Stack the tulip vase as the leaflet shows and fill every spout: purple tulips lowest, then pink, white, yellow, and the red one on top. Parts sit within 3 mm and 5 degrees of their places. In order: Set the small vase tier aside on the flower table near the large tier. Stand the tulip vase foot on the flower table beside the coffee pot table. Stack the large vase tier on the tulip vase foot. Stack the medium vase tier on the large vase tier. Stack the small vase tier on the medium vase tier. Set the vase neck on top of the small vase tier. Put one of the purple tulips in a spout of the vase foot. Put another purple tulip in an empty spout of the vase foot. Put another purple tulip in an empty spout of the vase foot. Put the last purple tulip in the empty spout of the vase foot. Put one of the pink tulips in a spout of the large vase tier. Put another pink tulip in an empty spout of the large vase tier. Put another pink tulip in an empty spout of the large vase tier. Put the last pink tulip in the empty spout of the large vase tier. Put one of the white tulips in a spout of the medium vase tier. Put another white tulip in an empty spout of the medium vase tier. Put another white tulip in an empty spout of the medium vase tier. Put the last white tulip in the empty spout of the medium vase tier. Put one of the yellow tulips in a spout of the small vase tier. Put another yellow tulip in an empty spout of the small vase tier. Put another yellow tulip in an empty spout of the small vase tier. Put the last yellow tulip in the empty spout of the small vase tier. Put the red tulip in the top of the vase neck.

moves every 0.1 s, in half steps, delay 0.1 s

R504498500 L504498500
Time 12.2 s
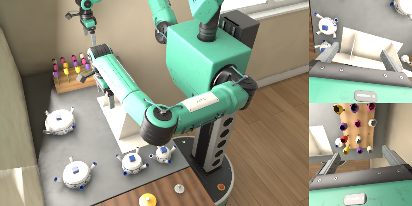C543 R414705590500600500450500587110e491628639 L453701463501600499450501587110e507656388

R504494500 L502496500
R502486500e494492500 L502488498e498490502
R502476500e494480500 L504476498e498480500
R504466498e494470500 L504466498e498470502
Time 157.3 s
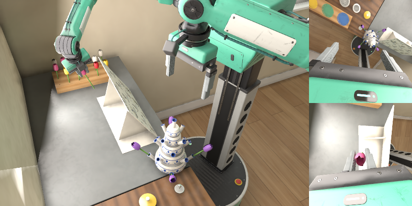C543 R424697499507591540576469557023e439617564 L522616385500600500432500574110e610583359

R542504399497468487500
R544506401499468487500
R547508402499470487500
R550508401496470489500e506512397
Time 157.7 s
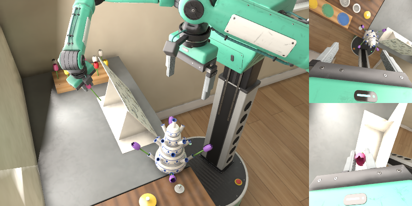C543 R433698477507591541558463573023e436619544 L522616385500600500432500574110e610583359

R553510404496470489500e511512400
R555508406496470489500e516518403
R560512409497470487500e522520406
R564514412497472487500e527520404
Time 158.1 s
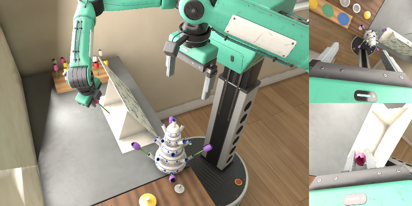C543 R444701456506591541537460584023e439622523 L523616385500600500432500574110e610583359

R567516415498472489500e532522409
R569518417498472489500e536526406
R572518420498474489500e541524411
R575524425498476489500e546530416
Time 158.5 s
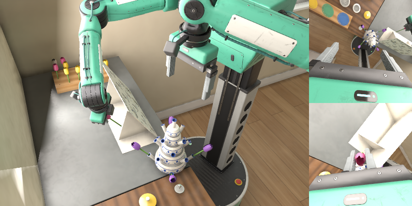C543 R458704437505591541515459590023e445626504 L523616385500600500432500574110e610583359

R576524427496476491500e550528417
R577532432496476491500e556534419
R579534434498478491500e561534422
R578536438498482491500e565534425
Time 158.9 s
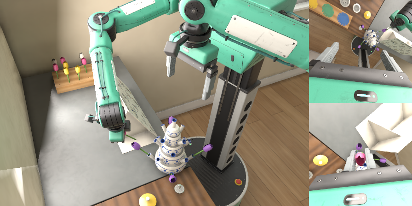C543 R474710421505591541495459591023e455632487 L523616385500600500432500574110e610583359

R571536443497486495500
R560532452499492498500
R545524465
R530516478
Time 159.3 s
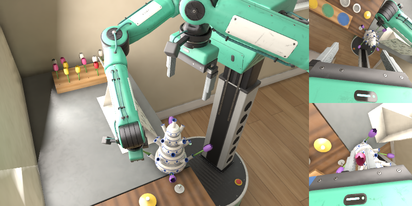C543 R489718408505591541484460590023e469639473 L523616384500600500432500574110e610583359

R514506491
hold
hold
hold
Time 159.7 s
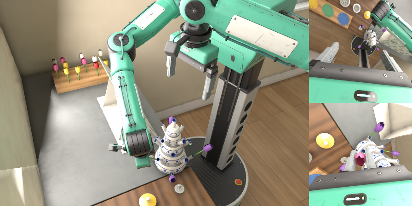C543 R493720405504591541484460590023e473641470 L523616384500600500432500574110e610583359

hold
hold
R501498504
R498500508
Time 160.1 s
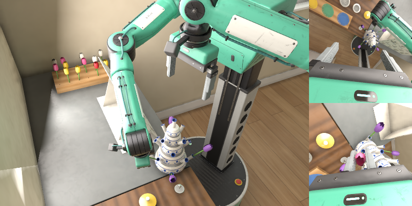C543 R493720405505591541484460590023e473641470 L523616384500600500432500574110e610583359

hold
hold
hold
hold
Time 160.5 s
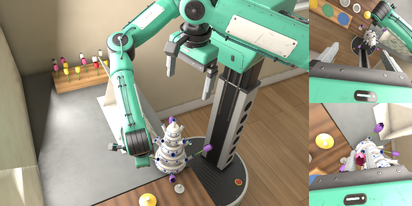C543 R493721405505591541484460590023e472641470 L523616384500600500432500574110e610583359

R506506508500500498500
R511514513
R513518515
R511518515
R511518515
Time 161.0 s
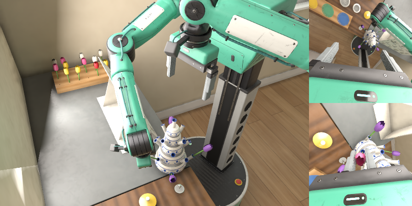C543 R495723407505591541483460590023e472643471 L523616384500600500432500574110e610583359

R511520515
R513520515e504508499
R513520515
R511516513
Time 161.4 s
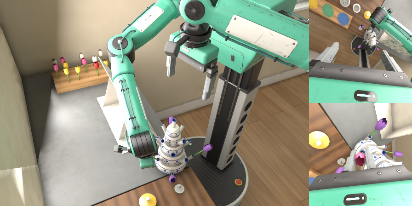C543 R497728409505591542483460590023e472645472 L523616384500600500432500574110e610583359

R511516515
R506508510
hold
hold
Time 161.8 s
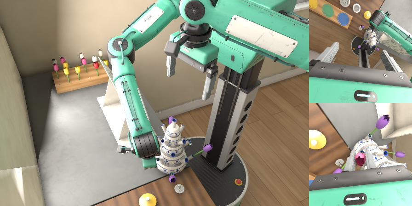C543 R499731411505591541483460590023e472647472 L523616384500600500432500574110e610583359

hold
R501498502500500500525
hold
hold
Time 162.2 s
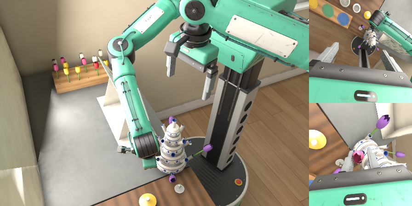C543 R499731411505591541483460590044e472647472 L523616384500600500432500574110e610583359

hold
R498490500
R497474493
R497456485
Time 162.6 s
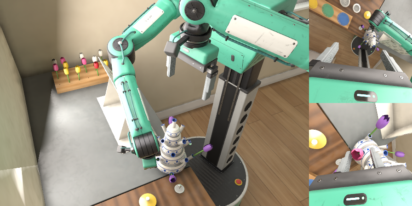C543 R499730411505591541483460590048e472646472 L523616384500600500432500574110e610583359

R495442478
R479436491500502502500
R451440517499504504500e468462515
R426450542499508506497e445458541
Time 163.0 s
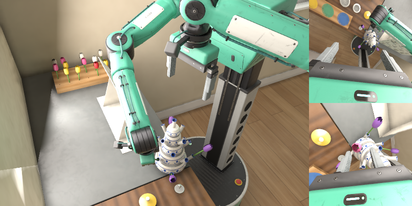C543 R496719408505591541485460590048e471641471 L523616384500600500432500574110e610583359

R416464563498508508496
R414478577500510510500
R419486582499510512497
R425492583499510512500e448478574
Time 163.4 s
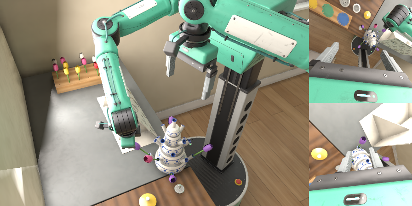C543 R478712421501592540493460592041e458633483 L522616385500600500432500574110e609583359

R426494588499510512500e451478579
R430498590498512510500e454482584
R431500593498512510500
R433500593497512512500
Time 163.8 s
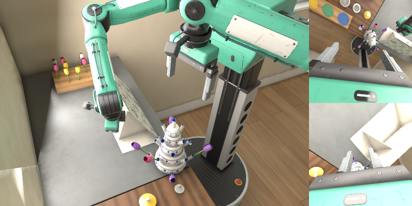C543 R462712439497592538504462592041e446628501 L523616384500600500432500574110e610583359

R435500594499512512500
R437500596499512512500e476484587
R439500597497512514500e480480586
R439500595497512514500
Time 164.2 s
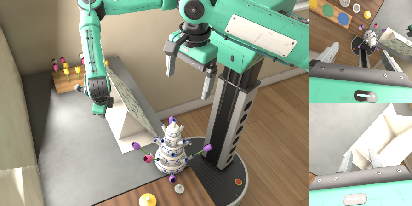C543 R448712459492592537515464592041e439626521 L523616385500600500432500574110e610583359

R441502595497512512500
R440502597495510511500
R440502597495512511500e499490592
R442502597497512512500e504492587
